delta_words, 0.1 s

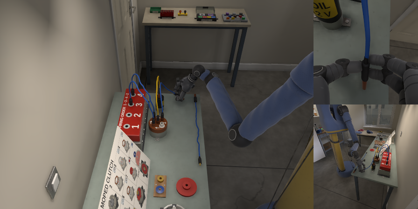R 119 1156 1385, -48 87 14, 3 -15 99, 8, tips 0 -16 156, 15 13 159, -15 15 159. Base. Camera 1193, -1 66 75, 100 1 0

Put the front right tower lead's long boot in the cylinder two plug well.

R left 1 up 1 close 7t500512495i500489494m500487493 B500500500
